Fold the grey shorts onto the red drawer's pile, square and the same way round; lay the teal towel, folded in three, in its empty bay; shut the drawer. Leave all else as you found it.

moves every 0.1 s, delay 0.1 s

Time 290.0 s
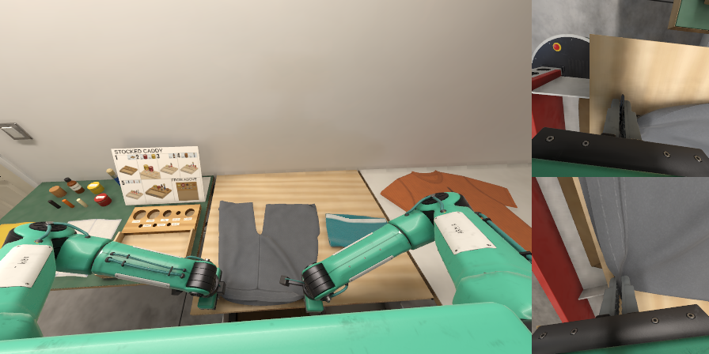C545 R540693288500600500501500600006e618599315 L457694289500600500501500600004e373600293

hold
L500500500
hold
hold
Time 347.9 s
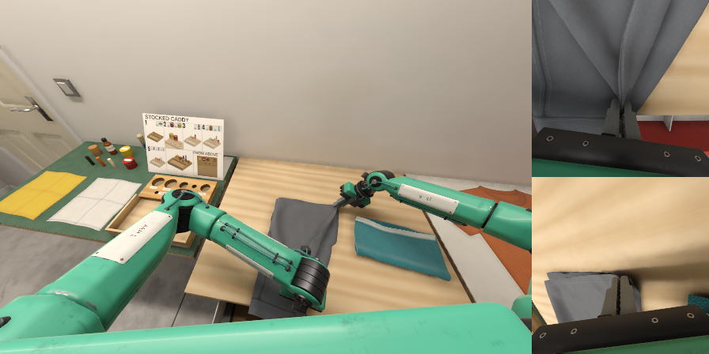C545 R579662367455588513585547474003e650582286 L526663280500600500594500467004e443603321

L501501499500500500512
L503502498500500500522
L504502499500501500500
L506501499500502500500
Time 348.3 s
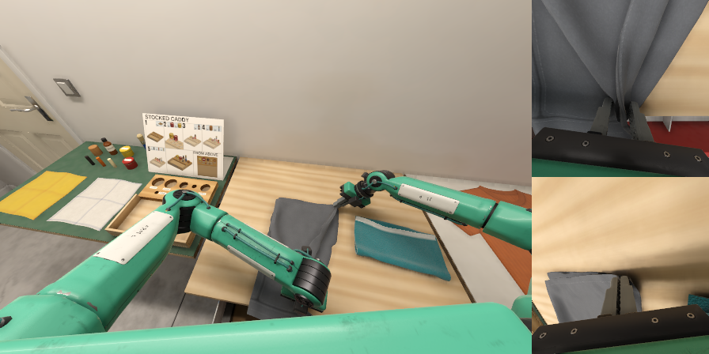C545 R579662367455588513585547474003e650582286 L527664280500600500594500467026e444604321

L511501497500502500500
L516501494500502499500
L521501491
L524500489500501500500
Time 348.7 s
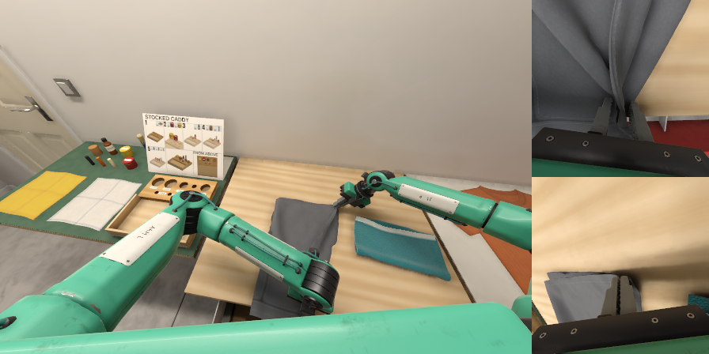C545 R579662367455588513585547474003e650582285 L532665279500600500593500464027e449604320

L526500488
L526500488
L525499488
L523497488500500499508
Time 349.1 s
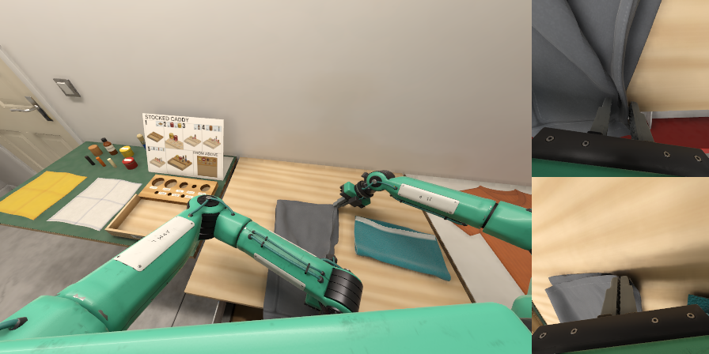C545 R579662367455588513584547474003e650582286 L543665274499600500593501464027e460606318

L518490490
L513483493500500499507
L503476498
L491473503
